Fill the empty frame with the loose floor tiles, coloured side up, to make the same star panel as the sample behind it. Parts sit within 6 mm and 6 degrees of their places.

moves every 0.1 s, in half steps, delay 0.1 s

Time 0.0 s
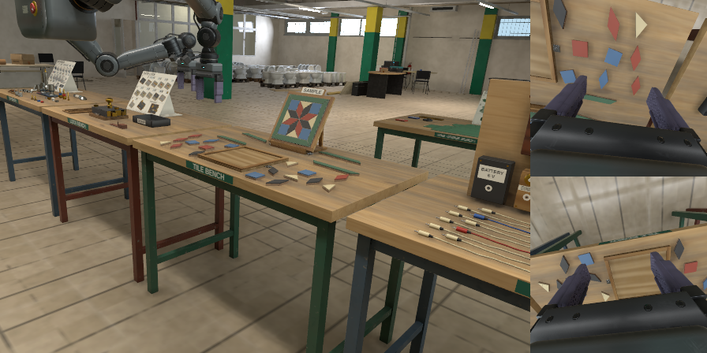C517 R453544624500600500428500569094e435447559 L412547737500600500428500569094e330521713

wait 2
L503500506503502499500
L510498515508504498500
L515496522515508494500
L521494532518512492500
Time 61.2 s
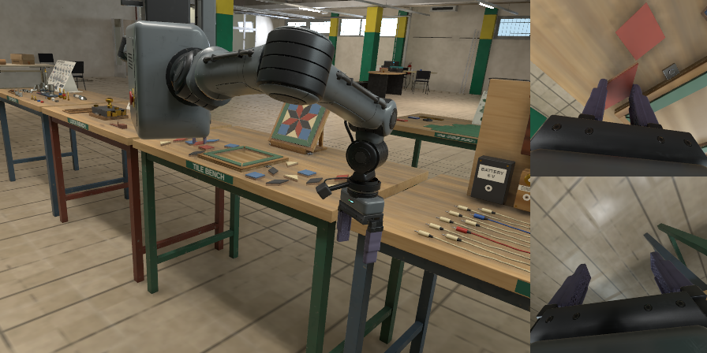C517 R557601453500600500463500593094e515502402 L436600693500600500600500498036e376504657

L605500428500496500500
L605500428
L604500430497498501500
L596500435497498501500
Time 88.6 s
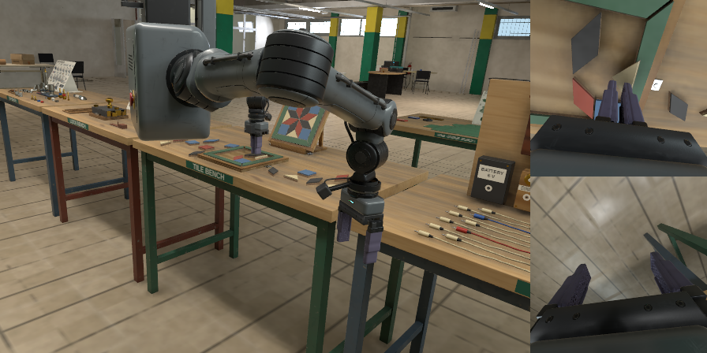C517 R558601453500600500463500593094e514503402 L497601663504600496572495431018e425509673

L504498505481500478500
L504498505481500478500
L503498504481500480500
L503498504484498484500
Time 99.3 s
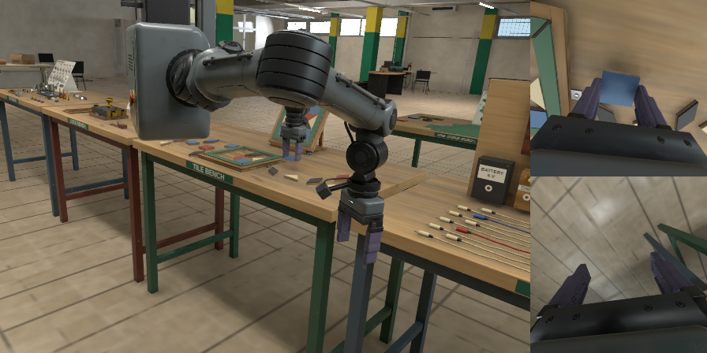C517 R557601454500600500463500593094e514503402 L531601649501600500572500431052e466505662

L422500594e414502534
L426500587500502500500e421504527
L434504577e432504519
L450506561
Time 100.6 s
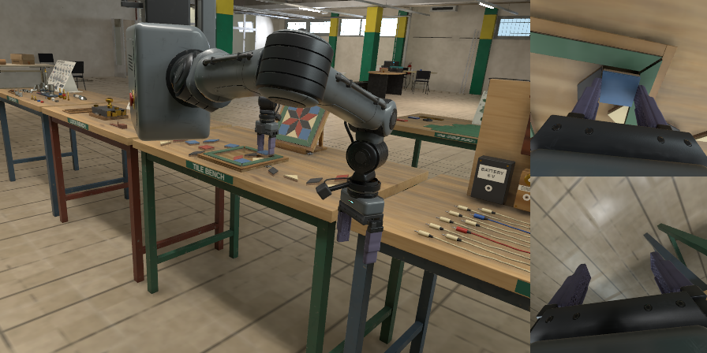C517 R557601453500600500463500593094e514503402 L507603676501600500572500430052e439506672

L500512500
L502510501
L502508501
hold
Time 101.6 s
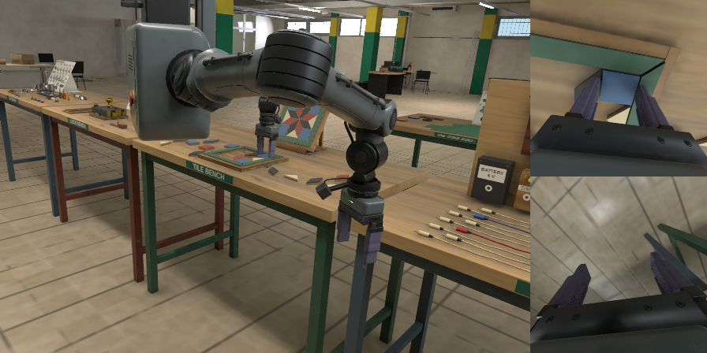C517 R557601453500600500463500593094e514503402 L507606676501600500572500430062e440507672

L500494500
L500484500
L512482491500498500500
L534488473500494500500
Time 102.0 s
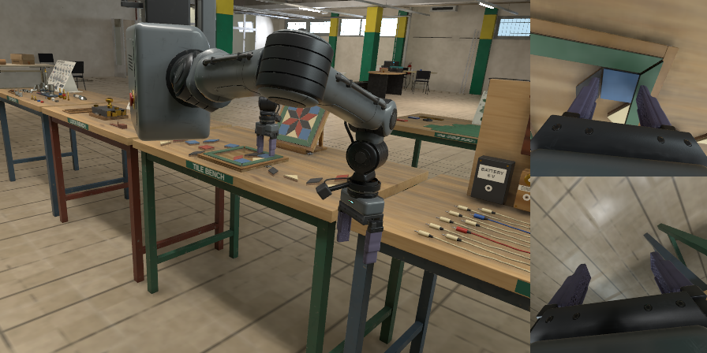C517 R557601453500600500463500593094e514503402 L507604676501600500572500431059e439507672

L562494450500490500500
L587498432500488500500
L597500421500486500500e600494465
L601500419500484500500e606496454
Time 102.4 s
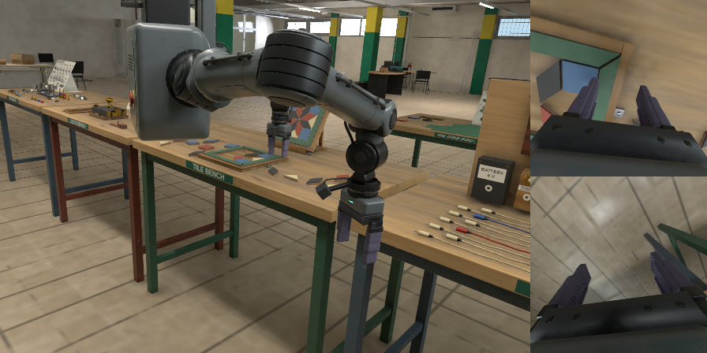C517 R557601453500600500463500593094e514503402 L522603665500600500577500436059e451506669

L600500421500484500500e603504448
L598500420500484500500e597508442
L598500420500484500500e596512432
L600500421500484500500e592512423
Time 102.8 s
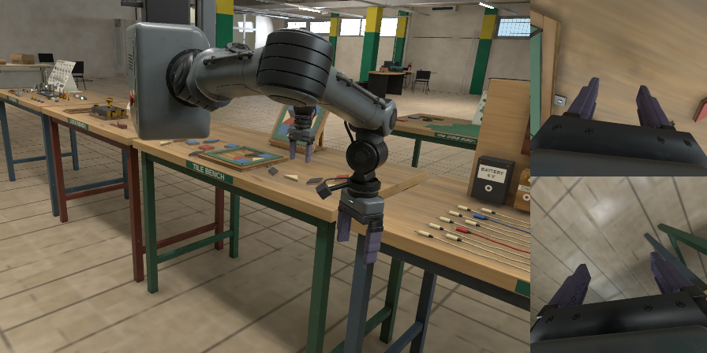C517 R557601453500600500463500593094e514503402 L544603647500600500585500447059e474506657

L600502421500486500500
L599500422500486500500
L592502426500486500500
L583506434501488498500
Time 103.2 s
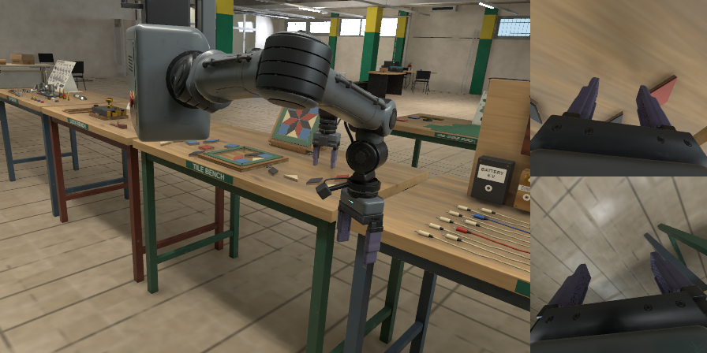C517 R557601453500600500463500593094e514504402 L566603630499600500590501457059e494510637

L562512450501490498500
L544514467500492500500
L526510482
L514504492501498498500
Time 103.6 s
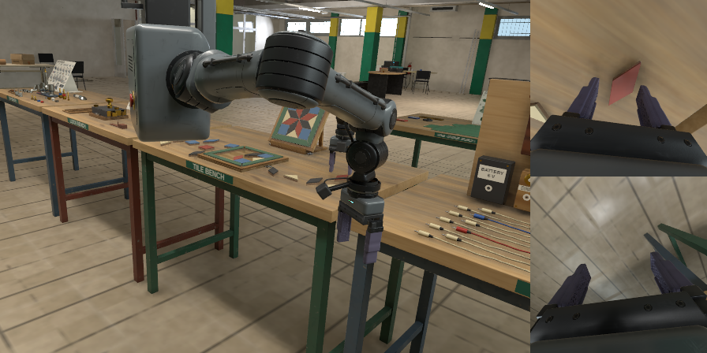C517 R557601453500600500463500593094e514504402 L578606619499600499593501463059e507518613

hold
hold
hold
L500508500
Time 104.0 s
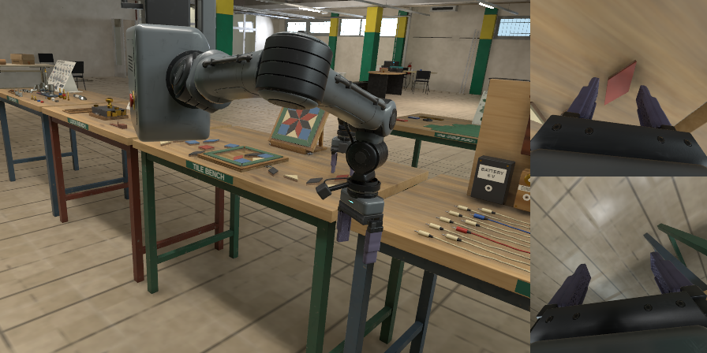C517 R557601454500600500463500593094e514504402 L579606619500600500593500464059e508520609

L499516502
L499520502
L500514500
L503508499
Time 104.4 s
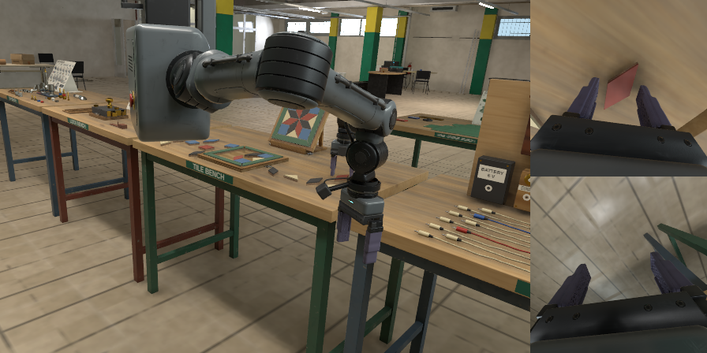C517 R557601453500600500463500593094e514504402 L579609619500600500593500463059e508522608

hold
hold
hold
L499500502500500500460
L500500500500500500460
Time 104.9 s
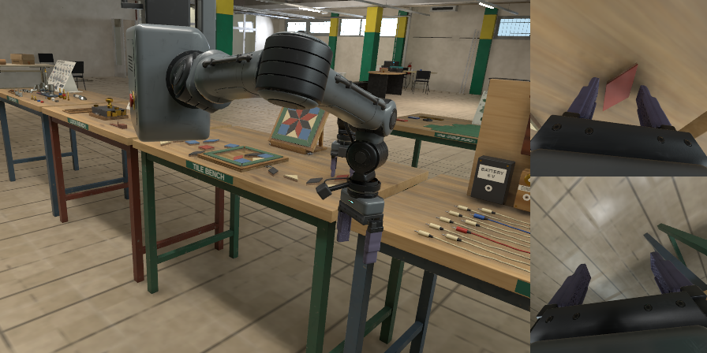C517 R557601453500600500463500593094e514504402 L580610619500600500593500463059e508523607

L500500500500500500460
L498500499500500500460
L498500499500500500460
hold
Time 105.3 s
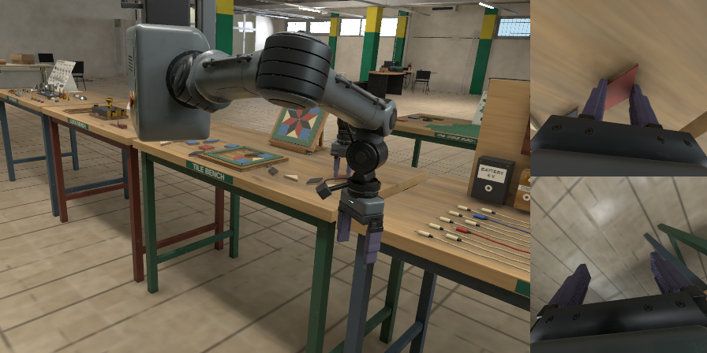C517 R557601453500600500463500593094e514504402 L579610619500600500593500463036e508522608

L502488501
L502464501
L488456509500506500500
L464464523500514500500
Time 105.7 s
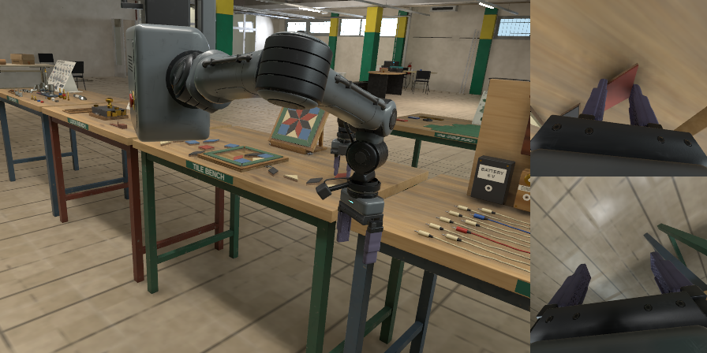C517 R557601453500600500463500593094e514504402 L579605619500600500593500463036e507517612

L438476541500524500500
L418488552500532500500e433458627
L406498557497538501500
L400500559497540501500
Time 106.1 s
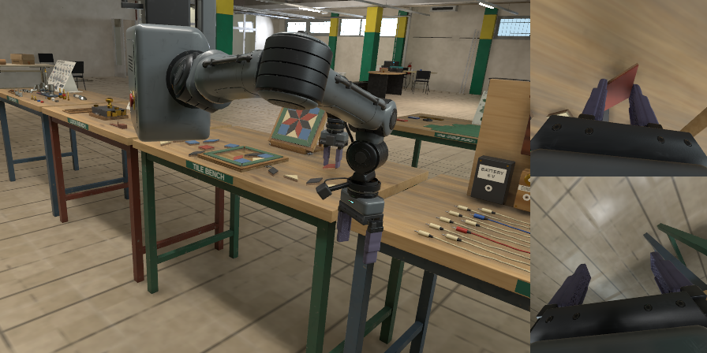C517 R557601454500600500463500593094e514504402 L567601627500600501586500448036e497510633

L397500561499540502500
L398500562499540502500
L399502560500542500500
L398502562500542500500
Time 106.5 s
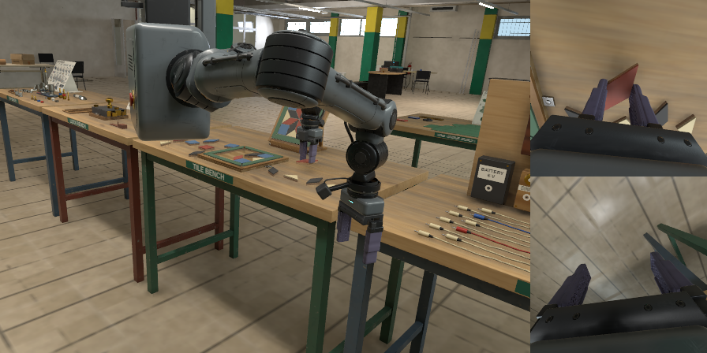C517 R557601453500600500463500593094e514504402 L545601641500600500566500425036e477506655

L398500562499540502500e404484552
L400500563499540502500
L401500561502540501500
L398500562502540501500
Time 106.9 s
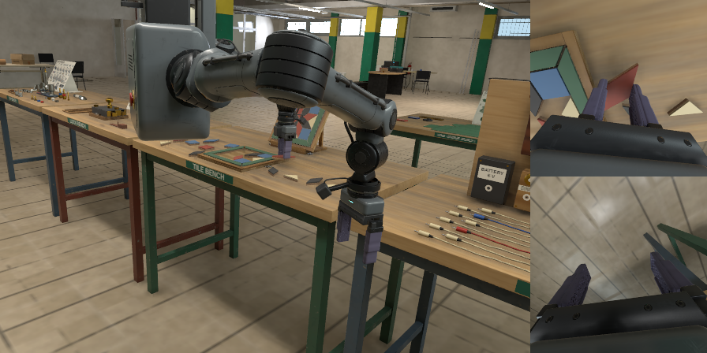C517 R557601453500600500463500593094e514503402 L523601654501600500539500408036e456503667

L405502559499538502500
L418502552499532502500
L433506542500526500500
L454512529500520500500
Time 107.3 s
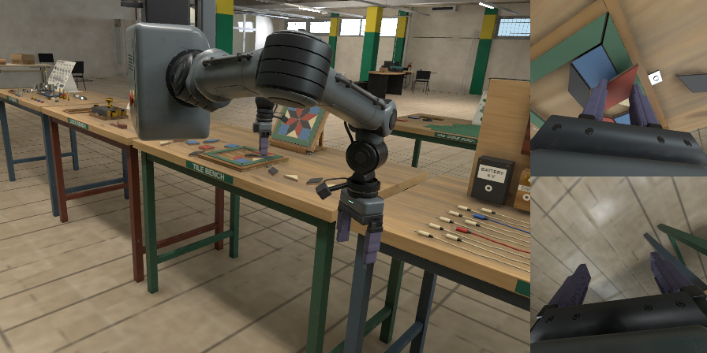C517 R557601453500600500463500593094e514503402 L502601667500600500512500401036e434505672

L472512517500512500500
L491506508
hold
hold
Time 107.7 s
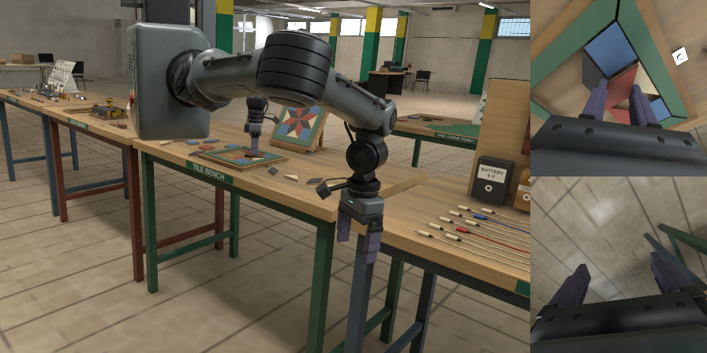C517 R557601453500600500463500593094e514503402 L495603671500600500502500400036e427507673

hold
L500502500
L500506500
L500508500
L500510500
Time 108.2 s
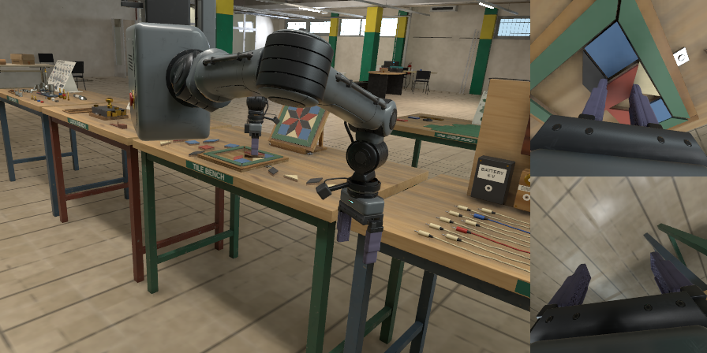C517 R557601453500600500463500593094e514503402 L495604672500600500502500400036e427507673

L500510500
L501508498
hold
hold
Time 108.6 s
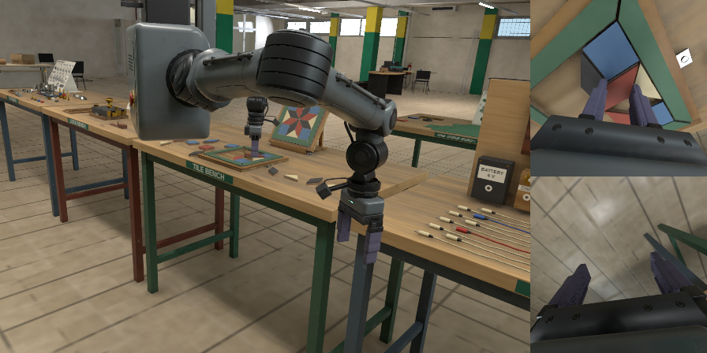C517 R557601453500600500463500593094e514503402 L495606671500600500502500400036e428508673

hold
L500500500502500501515
hold
hold
hold
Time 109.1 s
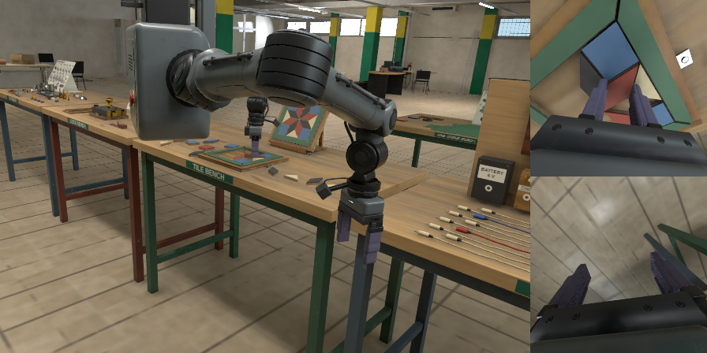C517 R557601453500600500463500593094e514503402 L495606671500600501502501400036e428508673

hold
hold
L500494500e500494500
L500484500e498490499
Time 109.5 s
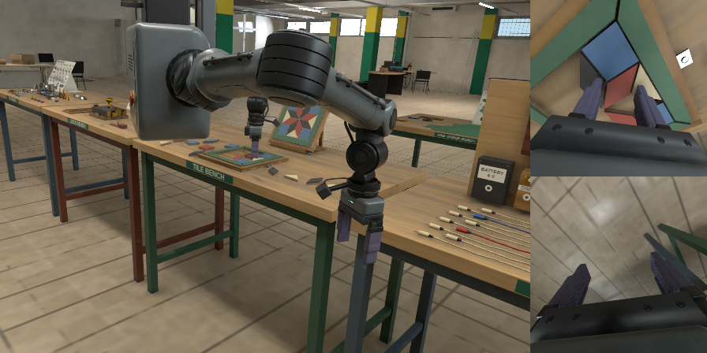C517 R557601453500600500463500593094e514503402 L495606671500600501502501400051e428508673

L510482490e508488498
L527488469500496500500
L548494444500490500500
L567500421500488500500
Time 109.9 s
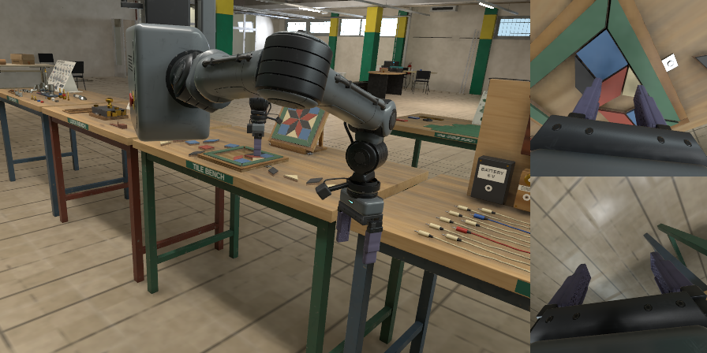C517 R557601453500600500463500593094e514504402 L499603667500600501505501400051e431506672

L576502410500486500500
L580500407498484499500e597488474
L579500409498486499500
L577500408500486500500
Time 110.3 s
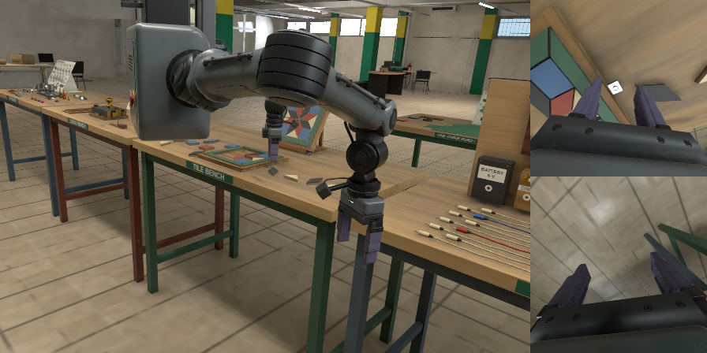C517 R557601453500600500463500593094e514503402 L516603647500600501515501401051e450503669

L577500408500486500500
L577500408498486499500
L577500408498486499500e588504442
L579500409500486500500e589502431
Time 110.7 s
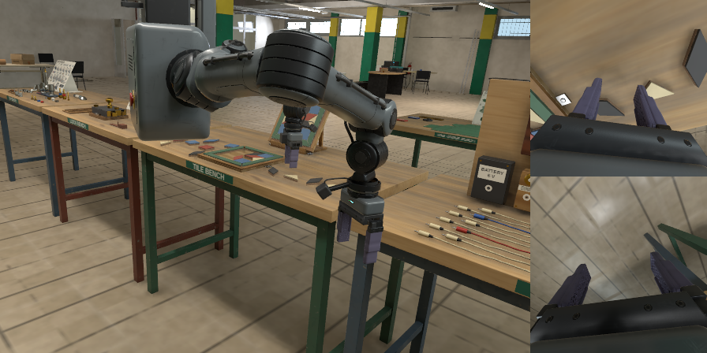C517 R557601453500600500463500593094e514503402 L533603627500600500526500403051e471504659

L574502413500486500500e578504431
L563506425500488500500
L548508442500490500500
L534512460
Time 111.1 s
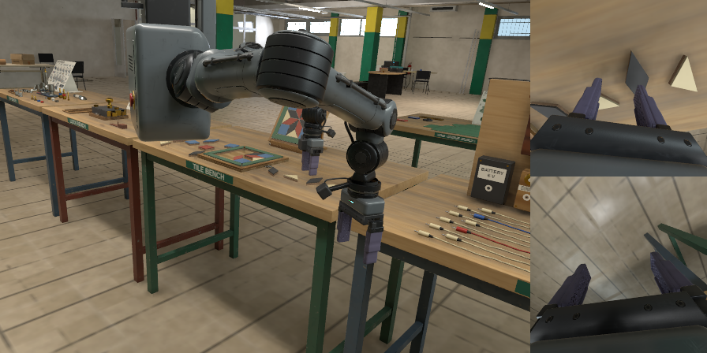C517 R557601453500600500463500593094e514504402 L548604609499600500535500406051e489505644

L520514477501496498500
hold
hold
hold
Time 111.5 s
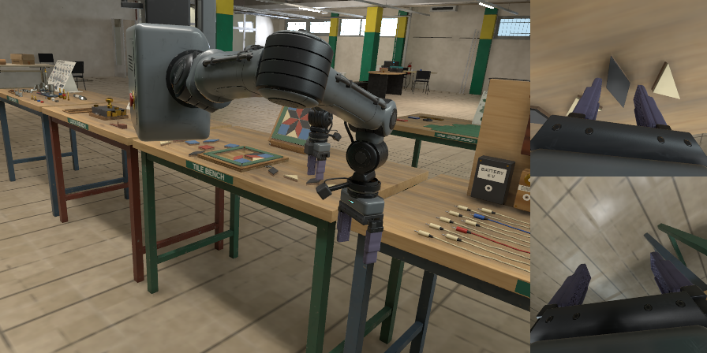C517 R557601453500600500463500593094e514504402 L552606605500600501538501408051e494507638

hold
L502508501500502500500
L502514501
L500516500
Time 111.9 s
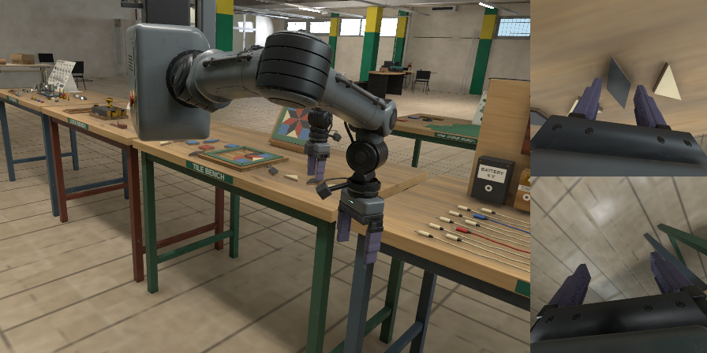C517 R557601453500600500463500593094e514504402 L552607605500600501537501407051e494508638

L500514500498500499500
L500510500
hold
hold
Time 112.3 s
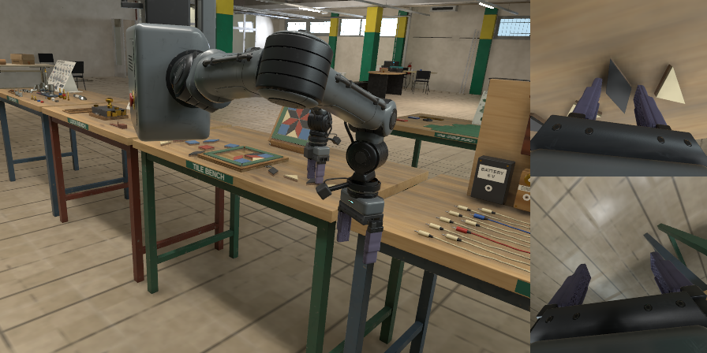C517 R557601453500600500463500593094e514504402 L552609605500600500537500407051e494510638

hold
L500500500500500500460
L500500500500500500460
L500500500500500500460
L500500500500500500460
L500500500500500500490
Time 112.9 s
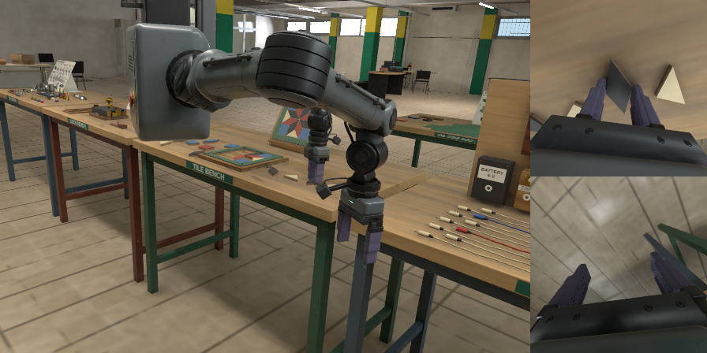C517 R557601453500600500463500593094e514504402 L552609605500600500537500407036e494510638

L500500500500500500490
L500486500500500500490
L500464500
L491456511500496500500
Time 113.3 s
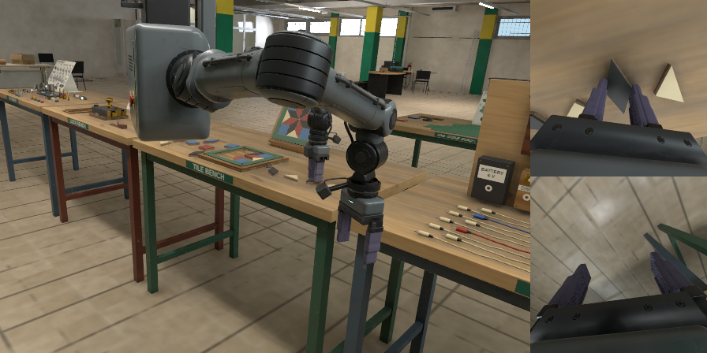C517 R557601453500600500463500593094e514504402 L552607605500600500537500407036e493509638

L473466531499488502500
L452478556499478502500
L435490576500470500500
L422498585502464501500
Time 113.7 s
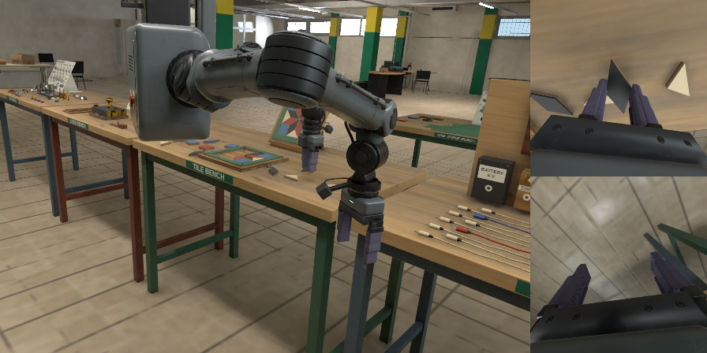C517 R558601453500600500463500593094e514504402 L545601614500600500548500412036e487505646

L421502587502464501500e416498568
L424500586500464500500e414500559
L423500588499464502500e407500555
L421500587499464502500
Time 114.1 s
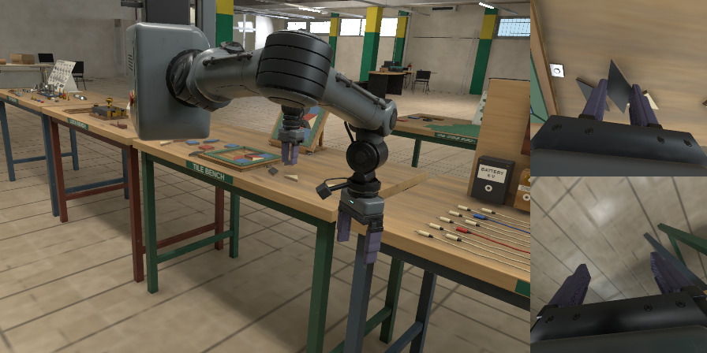C517 R558601453500600500463500593094e514503402 L528601633500600500571500429036e468505661

L421500587500464500500
L420500588502462501500
L421500587502462501500
L423500588500464500500
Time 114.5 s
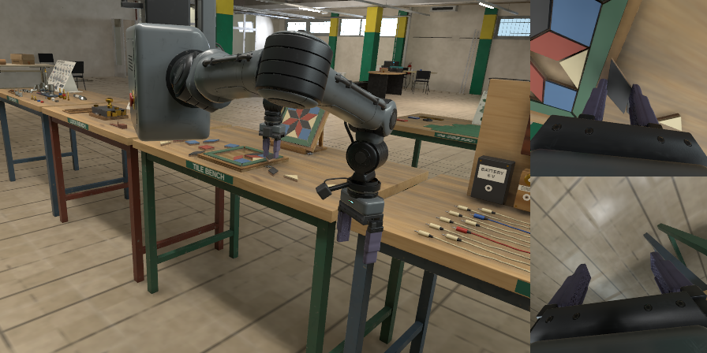C517 R557601453500600500463500593094e514504402 L510601652500600500588500452036e446507670

L423500588500464500500e405508513
L423500588500464500500
L423500588500464500500
L426502582502466501500
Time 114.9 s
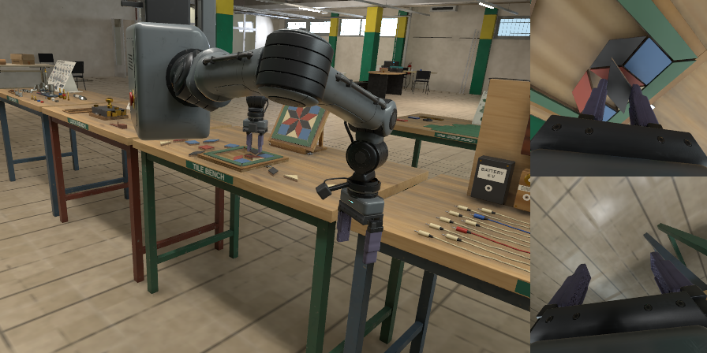C517 R557601453500600500463500593094e514503402 L493601672500600500598500478036e426510673

L436502572502470501500
L451506555500476500500
L467510539500484500500
L480510523502490501500
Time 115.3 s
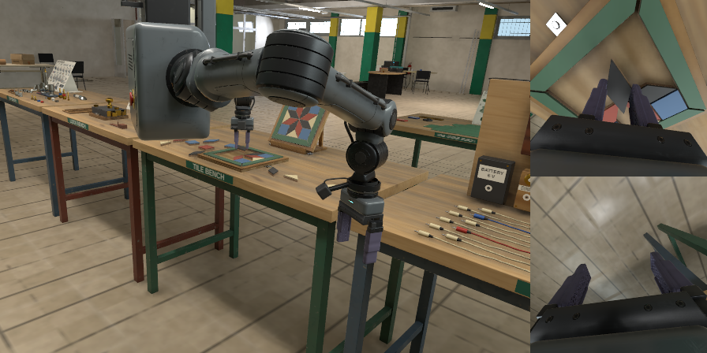C517 R557601453500600500463500593094e514503402 L480602686500600500600500499036e412513672

L492506509
L499502502500500500500
hold
hold
L500504500500498500500
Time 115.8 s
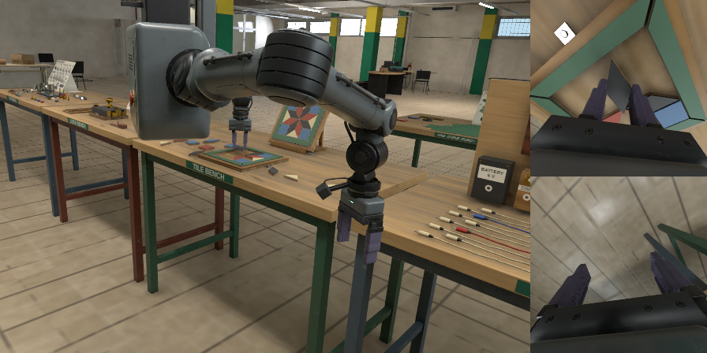C517 R557601453500600500463500593094e514503402 L478603688500600500600500501036e410514672

L498508499
L498512499500498500500
L500516500
L502516501
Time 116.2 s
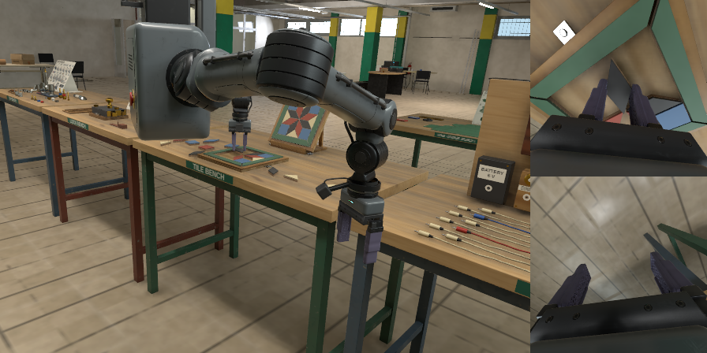C517 R557601453500600500463500593094e514503402 L478605688500600500600500503036e410514672

L500512500
hold
L500502500
hold
hold
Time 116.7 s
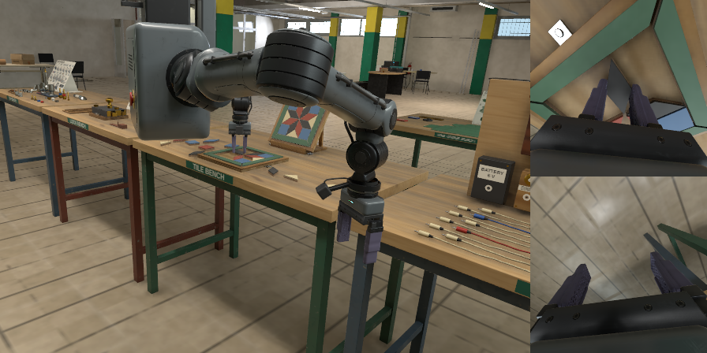C517 R557601453500600500463500593094e514503402 L478607688500600500600500503036e411515672

L500502500500500500531
hold
hold
hold
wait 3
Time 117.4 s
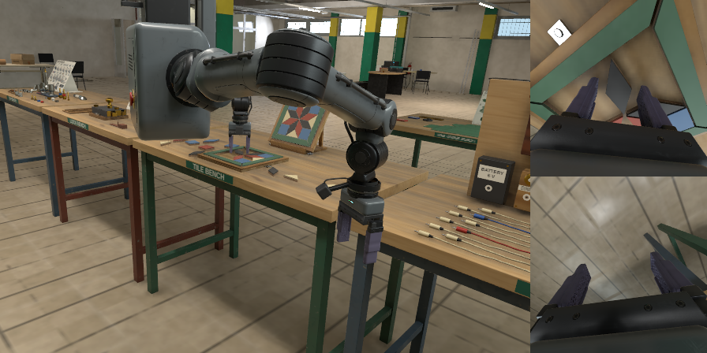C517 R557601453500600500463500593094e514503402 L478607688500600500600500503067e411515672

hold
L500494500
L500484500
L497478514500504500500
L489480535500512500500
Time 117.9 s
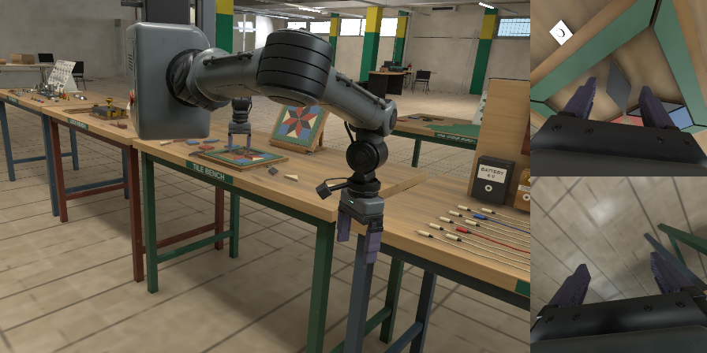C517 R557601453500600500463500593094e514503402 L478605688500600500600500502067e410514672

L484486562500522500500
L478494584500530500500
L473498597500534500500
Re498500499 L472500599500536500500e528490504
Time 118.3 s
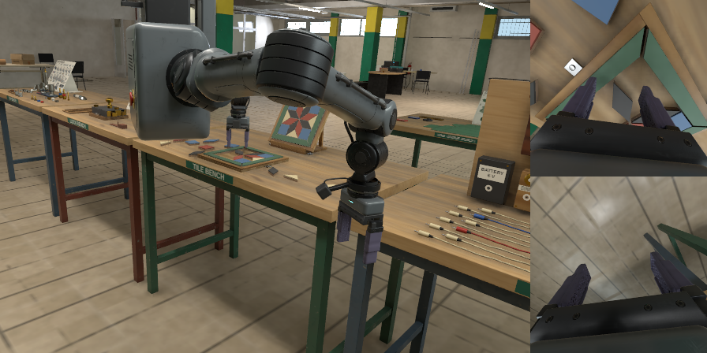C517 R557601453500600500463500593094e514503402 L475603700500600500599500487067e410514672

L475502594502534501500
L479504582502530501500
L481512563500524500500
L489514544500516500500
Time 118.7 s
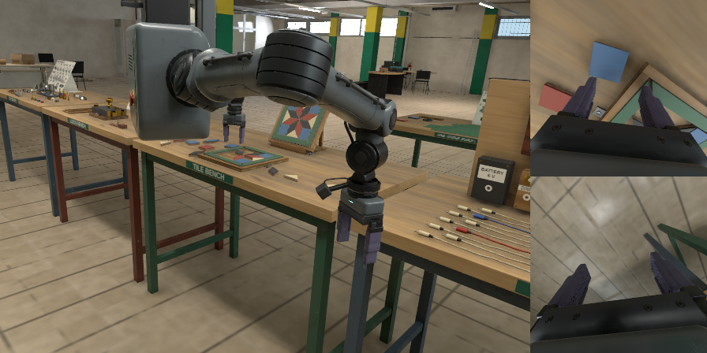C517 R557601453500600500463500593094e514503402 L469603721500600500593500463067e418513673

L491512527502510501500
hold
hold
hold
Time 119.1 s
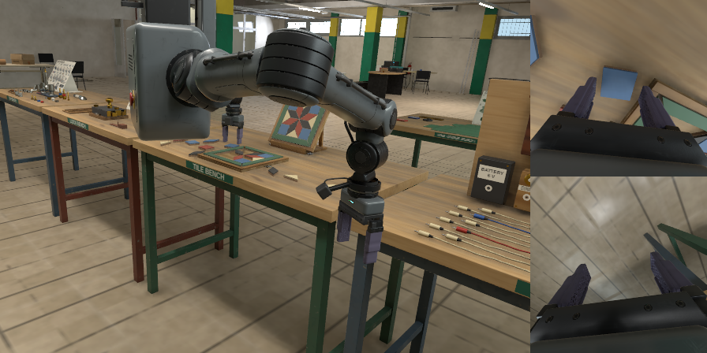C517 R558601453500600500463500593094e514503402 L467605727500600500589500455067e423513673

hold
L500510500
L499518502
L498520499
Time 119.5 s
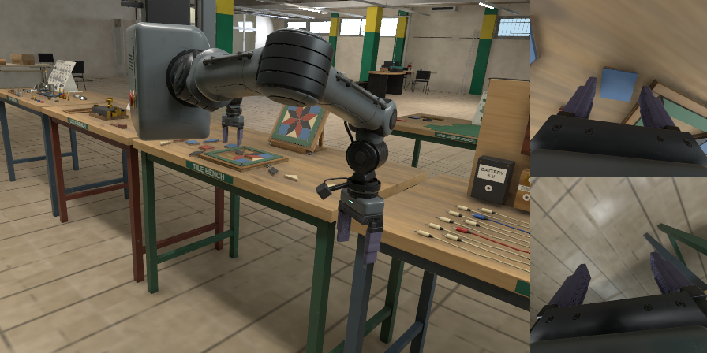C517 R557601453500600500463500593094e514503402 L467607727500600500589500455067e423513673

L500516500
L500508500
hold
hold
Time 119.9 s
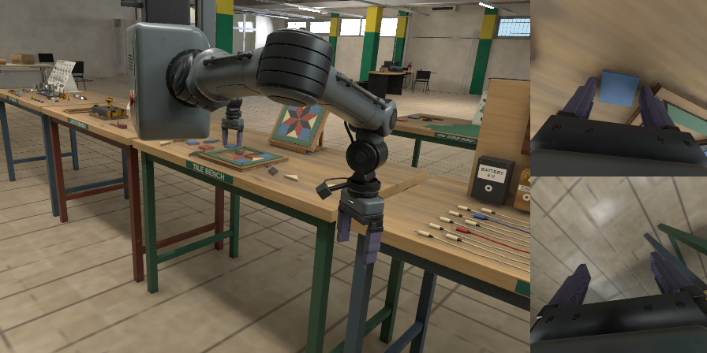C517 R557601453500600500463500593094e514503402 L467609727500600500589500455067e424514673

L500500500500500500460
L500500500500500500460
L500500500500500500460
hold
L500500500500500500460
L500500500500500500490
